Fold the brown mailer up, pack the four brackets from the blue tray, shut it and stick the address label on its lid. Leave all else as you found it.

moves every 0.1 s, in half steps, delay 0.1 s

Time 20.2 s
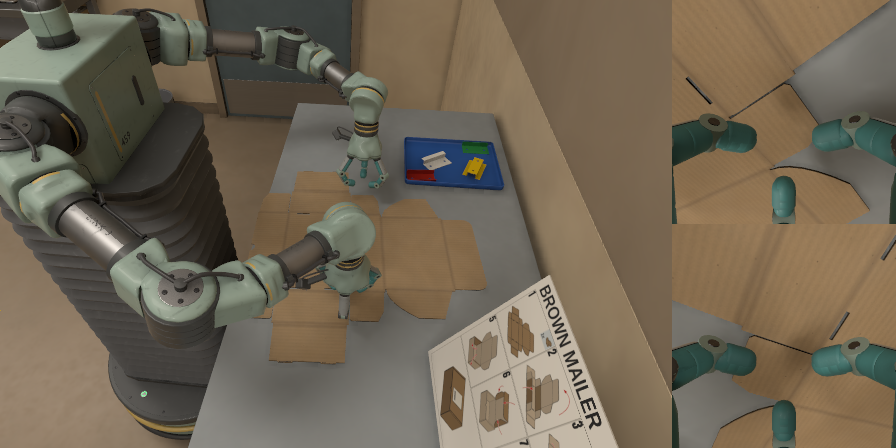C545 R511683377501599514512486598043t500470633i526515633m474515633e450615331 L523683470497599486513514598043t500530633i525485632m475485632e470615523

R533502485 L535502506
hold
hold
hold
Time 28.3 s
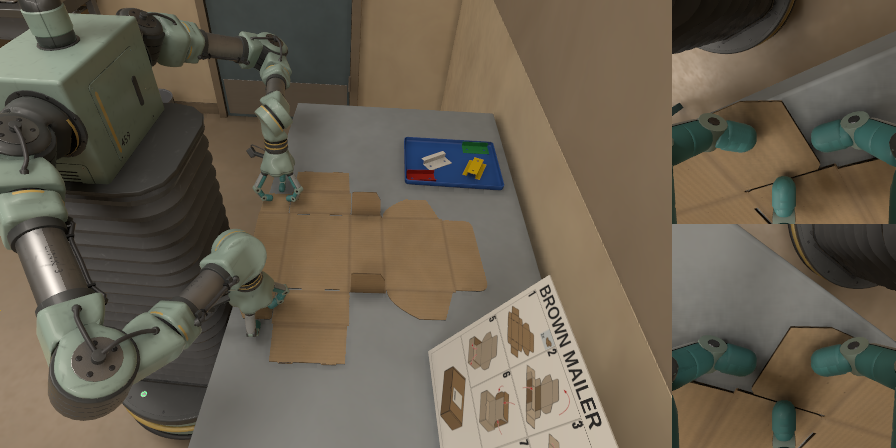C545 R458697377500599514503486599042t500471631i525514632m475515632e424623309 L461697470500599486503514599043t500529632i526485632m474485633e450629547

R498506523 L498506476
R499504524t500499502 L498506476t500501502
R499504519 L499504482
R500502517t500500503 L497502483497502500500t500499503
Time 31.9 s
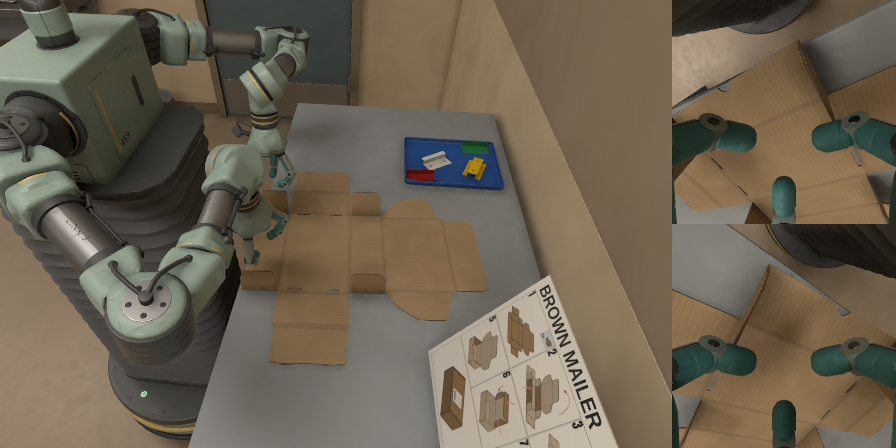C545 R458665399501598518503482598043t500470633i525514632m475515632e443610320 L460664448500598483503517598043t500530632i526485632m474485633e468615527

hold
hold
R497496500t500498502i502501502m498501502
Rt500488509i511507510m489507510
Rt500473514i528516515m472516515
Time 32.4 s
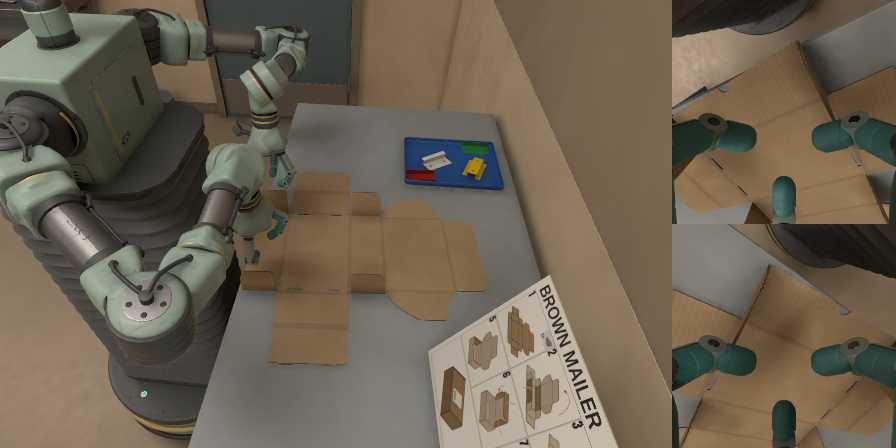C545 R459665399501598518503482598046t500469634i527515634m473515634e443610320 L460664448499598483503517598043t500530632i526485632m474485633e468615527

R497498500t500456511i536521512m464521512
Rt500464505i532519504m468518504
Rt500477499i519511499m481511499
Rt500491498
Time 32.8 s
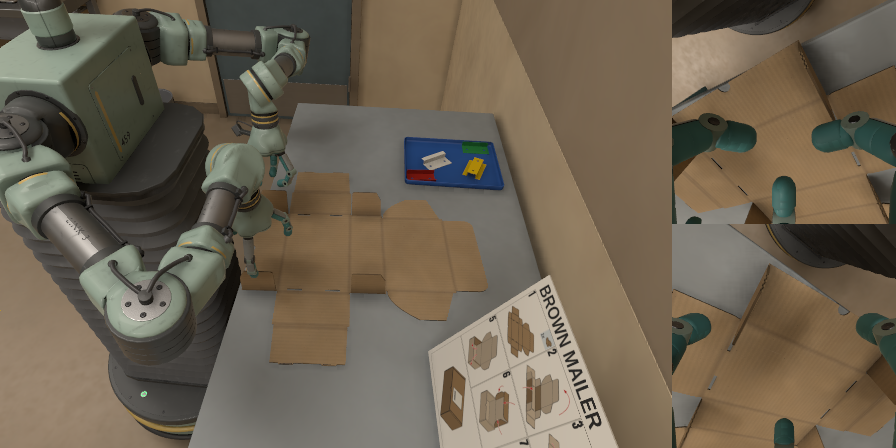C545 R458664399501598518503482598136t500424648i566538648m434538648e443610320 L460665448499598483503517598043t500530632i526485632m474485633e468615527

Ri503502499
hold
Lt500502502i502499502m498499502
Lt500513510i511493510m489493510
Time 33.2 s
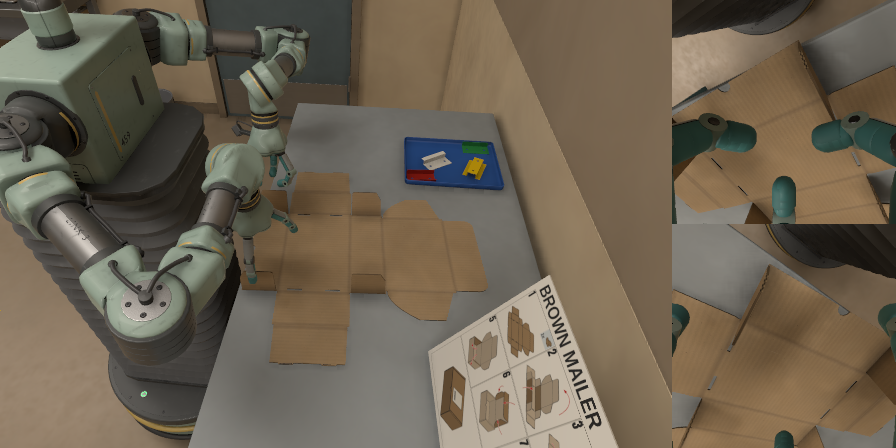C545 R458665399501598518503482598142t500418646i571541647m429541647e443610320 L460665448499598483503517598043t500530632i526485633m474485633e468615527

Lt500529515i528484515m472484515
Lt500541512i536479512m464479512
Lt500534504i532482503m468482503
Lt500522498i519489498m481489498
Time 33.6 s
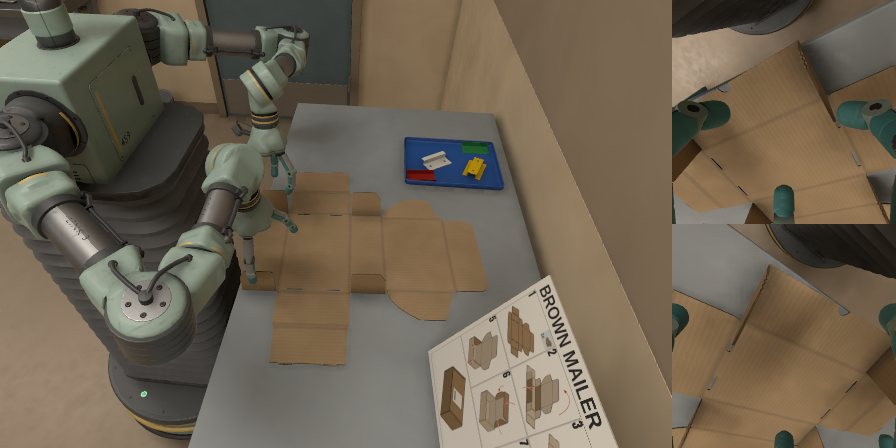C545 R458665399501598518503482598142t500418646i571541647m429541647e443610320 L460665448499598483503517598117t500566649i558467649m442467649e468615527

Lt500511498
Lt500505499
hold
hold
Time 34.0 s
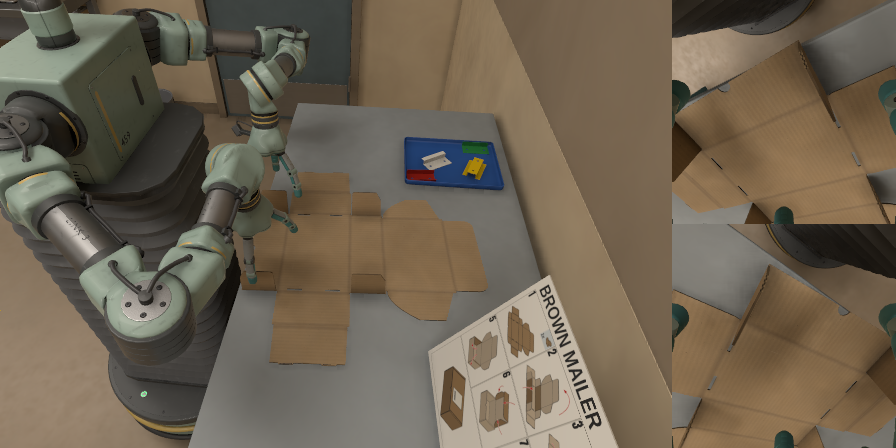C545 R458665399501598518503482598142t500418646i571541647m429541647e443610320 L460665448499598483503517598142t500582647i570459646m430459646e468615527

R509498474507500500500t500509501i493496500m507496500 L496498475503506500500t500488500i492505500m508505500e517490467
R519498444516500499500t500513501i490494500m510494500 L492498444504512501500t500487500i489506500m511506500
R534500403528500499500t500511499i491495499m509495499 L487498403508520499500t500489500i490506500m510506500
R541502374538500498500t500507499i491495499m508495499 L482496373511524498500t500493500i490506500m510506500
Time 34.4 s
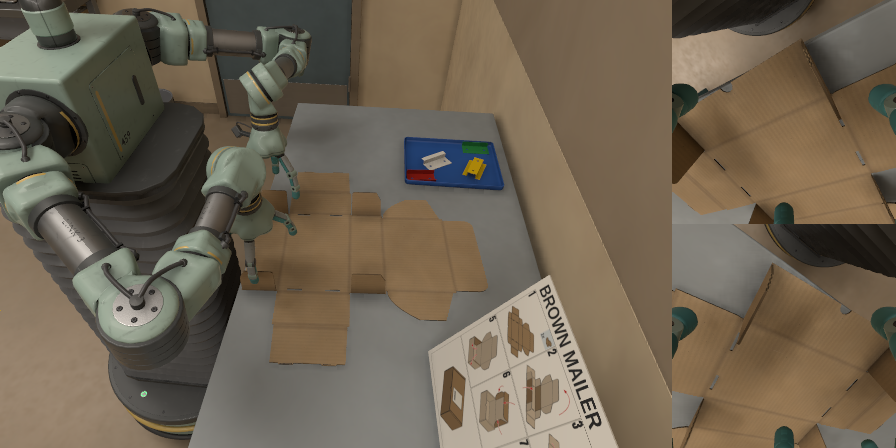C545 R460664394501598522503478598127t500429647i562536647m438536647e435611313 L459665444498599484507516598125t500571647i561465647m439465647e472614518

R548506354543500499500t500505499i491495499m509495499 L480498356512528497500t500495500i490506500m510506500
R551508349544500498500t500505500i490494500m510494500 L479498350512530497500t500495500i490506500m510506500
R553514350545500496500t500506500i489494500m510494500 L477502352512532497500t500494500i490506500m510506500
R552520355545500496500t500507500i489493500m511494500 L479504353511532496500t500493500i490506500m510506500
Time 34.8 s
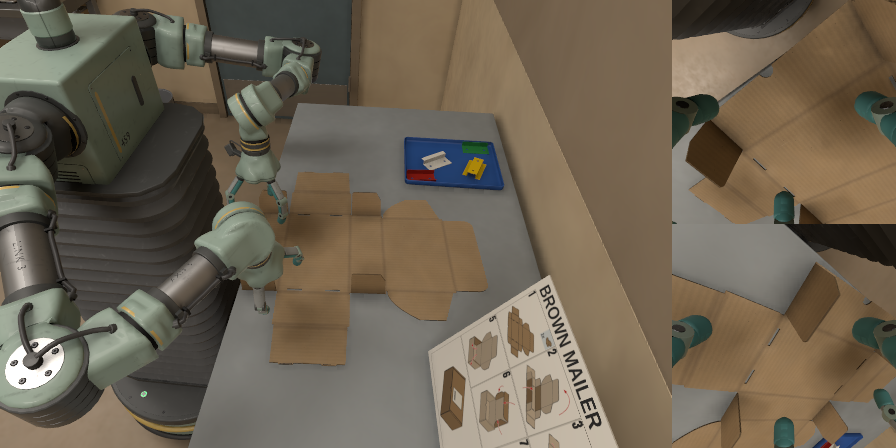C545 R468666372500590544502456590105t500436646i551530646m449530647e413611299 L456665421498600492522509597102t500563647i550472647m450472647e477611489

R550532365542502496500t500508500i490494500m510494500 L480506361511530496500t500492500i490506500m510506500
R543542380540502497500t500508500i495497500m504497500 L480508371508526496500t500491500i490506500m510506500
R530548413532500497500t500508500i496498500m504498500 L483512398507522498500t500491500i490506500m510506500
R518546446524500498500t500509500 L488514429504516498500t500491500i490505500m510505500
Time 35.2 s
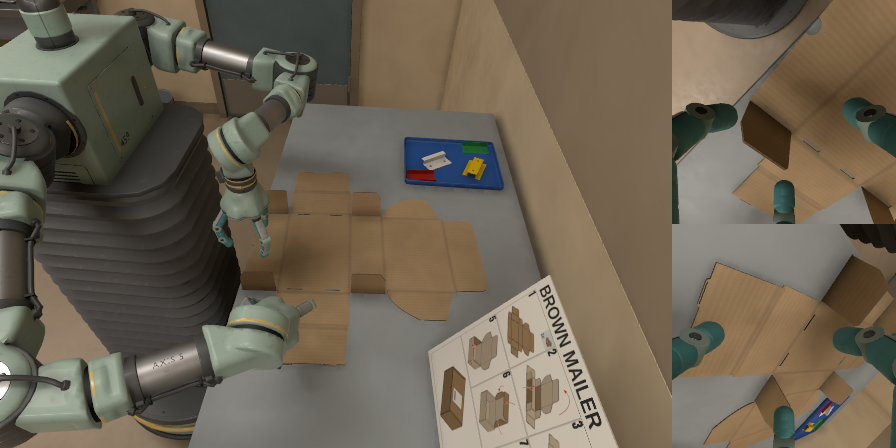C545 R476671351502576564503436576083t500446646i541524646m458524647e407614297 L453666398499600498538502592077t500553647i538479647m462479647e474608464

R507532478t500500501i495497500m505497500 L493512462502510497500t500490500i495502500m505502500
Rt500512499i481489496m519489496 Lt500488500i496502500m504502500
Rt500503500i497498500m503498500 L497500498i499501500m501501500
Rt500503500i505503501m495503501 Lt500492497i488507496m512508496
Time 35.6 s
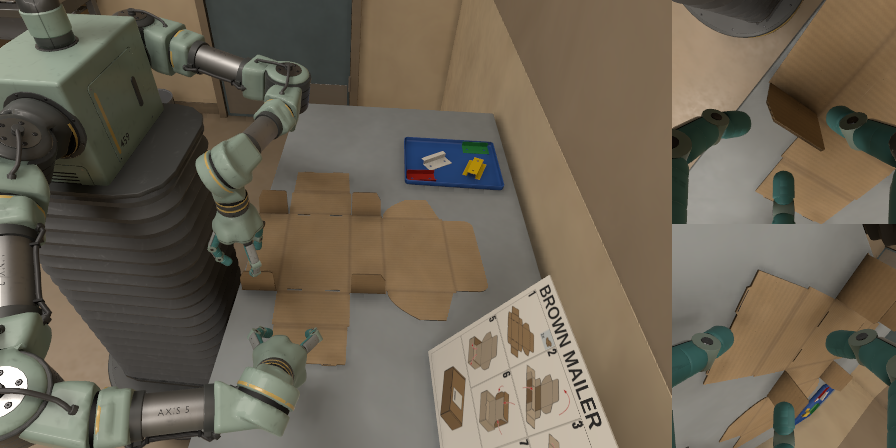C545 R478676346502571571502429571060t500456647i530517645m470517645e408617298 L452668391500600500544500590057t500539647i530482647m470482647e472608458

Lt500496500i499501500m501501500
R499498502 Lt500491498i491505497m509505497
Lt500501501i518489502m493496501
Li518490502m494496501
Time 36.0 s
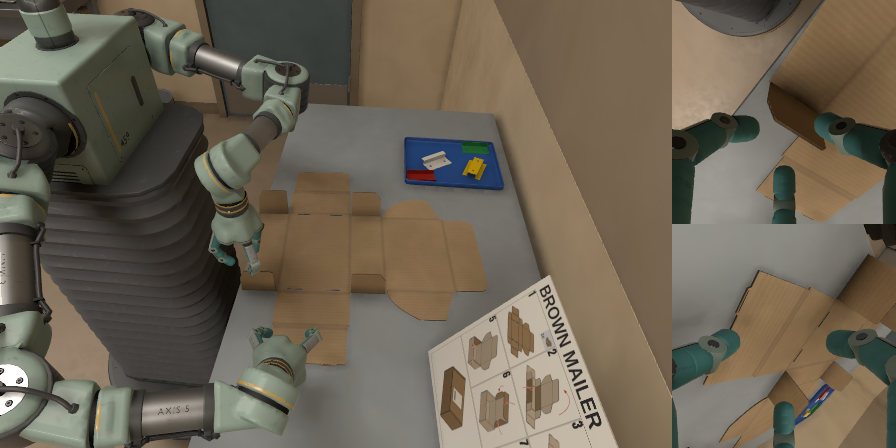C545 R478677346502571570502430571073t500455647i538522647m461522647e408617298 L452668391500600500544500590041t500531646i524486645m477487645e472608458

Lt500505501i518490502
Li511494499
hold
hold
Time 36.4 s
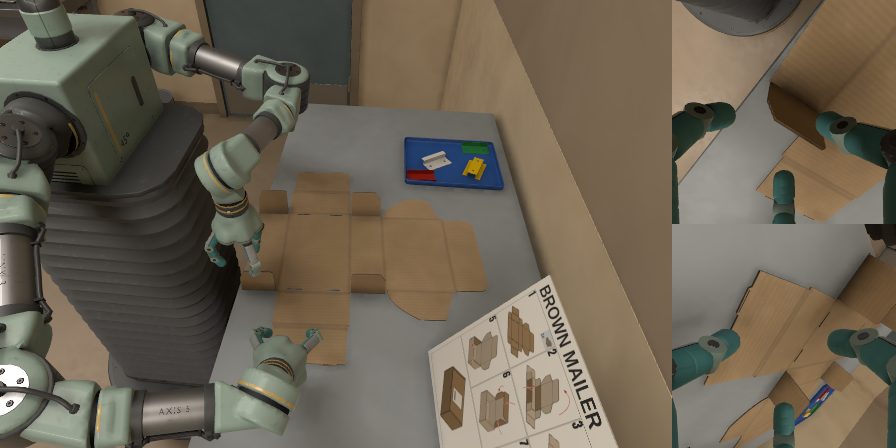C545 R478677346502571570502430571073t500455647i538522647m461522647e408617298 L452668391500600500544500590065t500535647i544474647m470482646e472608458

Li502499500
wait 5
L498498503
hold
hold
R494508505 L498512503
R487520508e502504501 L497526500
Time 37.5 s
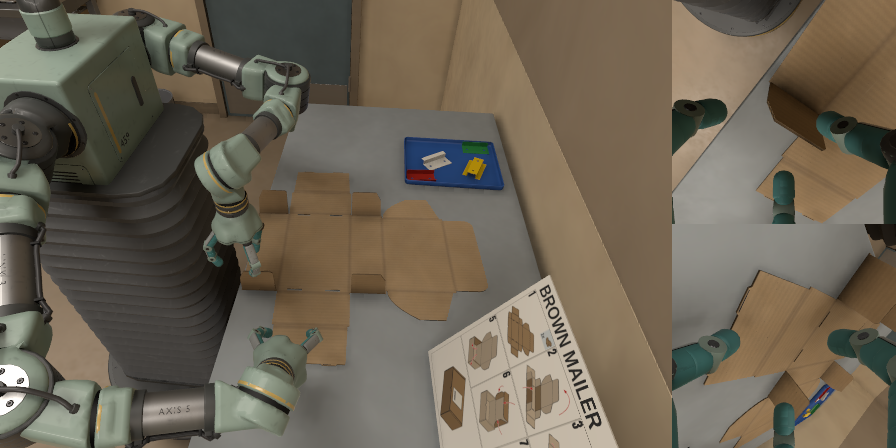C545 R478677346502571570502430571073t500455647i538522647m461522647e408617298 L452669391500600500544500590067t500536647i547473646m470482646e472608458

R482530511 L497538500
R480532510 L497542498
R480532510 L497544498
R482532511 L496542499
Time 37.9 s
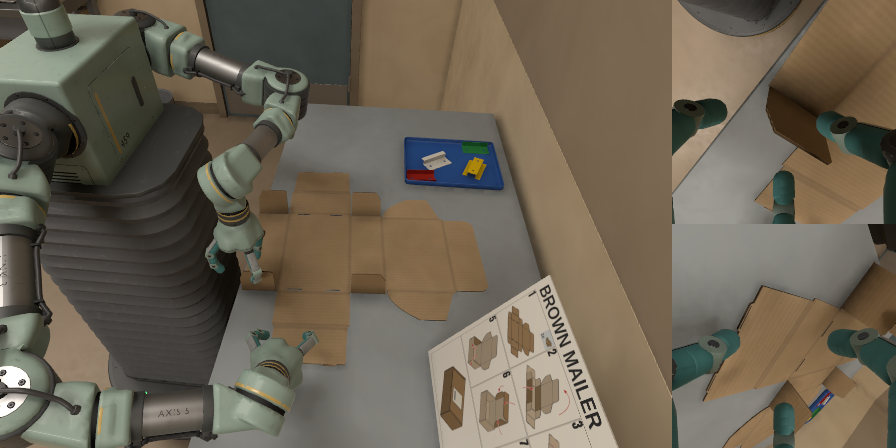C545 R475682347502571570502430571073t500455647i538522647m461522647e407618298 L452676390500600500544500590067t500536647i547473646m470482646e471613458

R486522509 L497530500
hold
R495502504
hold
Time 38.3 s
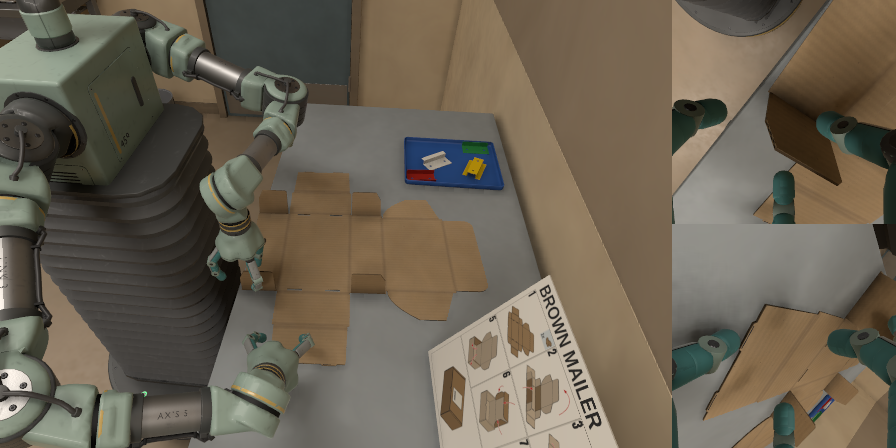C545 R474685348502571570502430571073t500455647i538522647m461522647e406619298 L452680390500600500544500590067t500536647i547473646m470482646e471615458

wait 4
R499496504
hold
hold
hold
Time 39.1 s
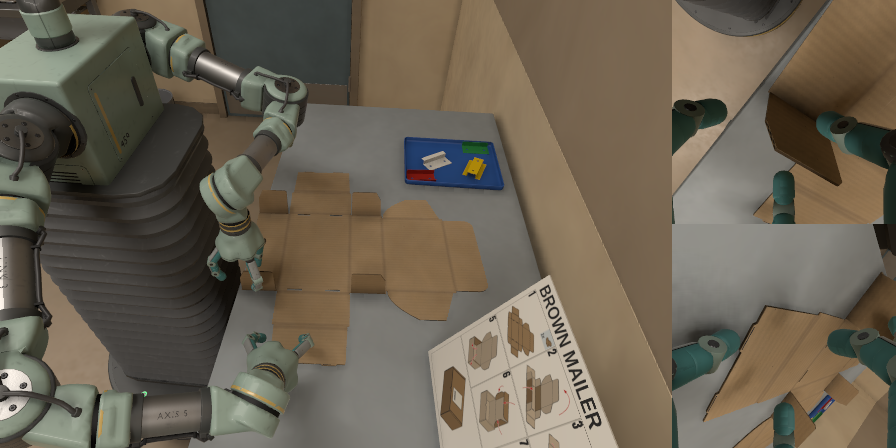C545 R474685348502571570502430571073t500455647i538522647m461522647e406620298 L452680390500600500544500590067t500536647i547473646m470482646e471615458

hold
Lt500485501m509505502
Lt500486503
Lt500485501m509505502
Lt500481497m512507499
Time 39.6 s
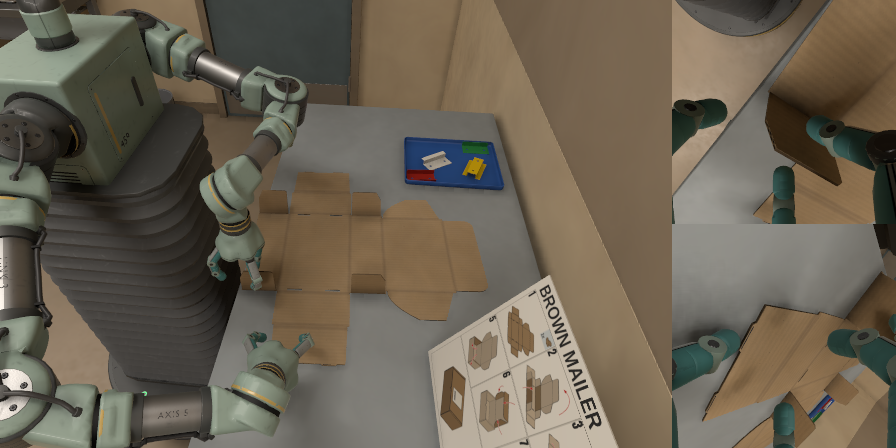C545 R474685348502571570502430571073t500455647i538522647m461522647e406620298 L452680390500600500544500590054t500523649i547473646m476486648e471615458

Lt500483496m513508498
Lm514508497
Lm511507496
Lt500498499m512507495
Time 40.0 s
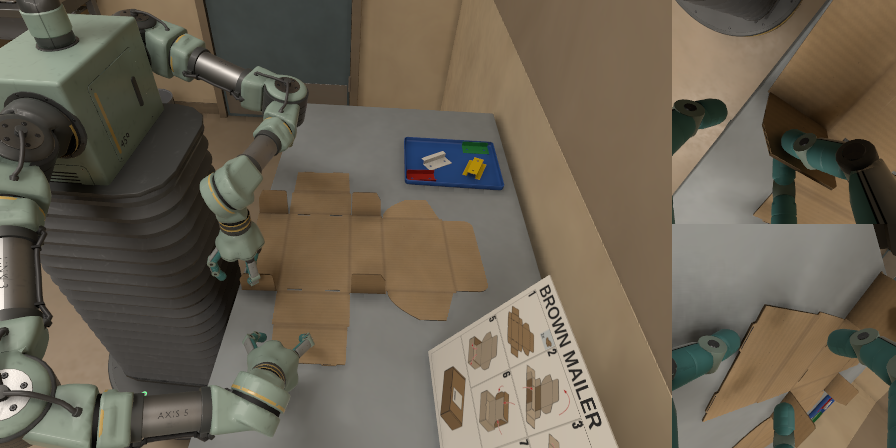C545 R474685348502571570502430571073t500455647i538522647m461522647e406620298 L452680390500600500544500590033t500506645i547473646m489493647e471615458

Lt500496498m514509493
Lt500494497
Lt500493495
Lt500492495
Lt500491495
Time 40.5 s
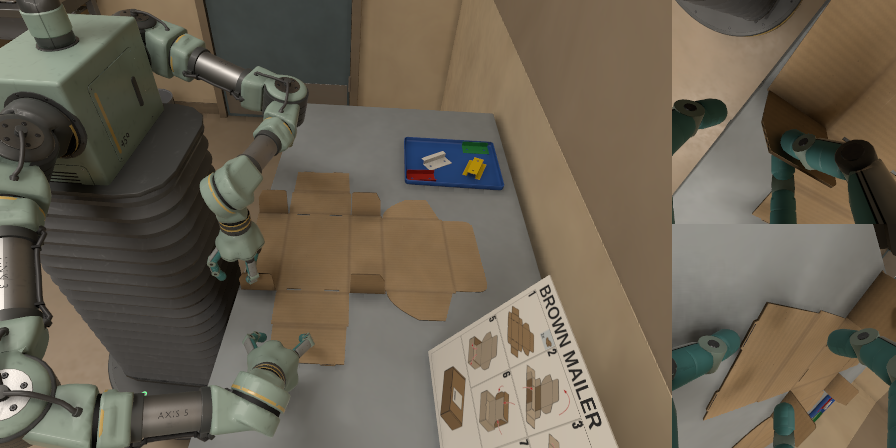C545 R474685348502571570502430571073t500455647i538522647m461522647e406620298 L452680390500600500544500590031t500506645i547473646m492494647e471615458

hold
L502488501
L504470501
L509454502
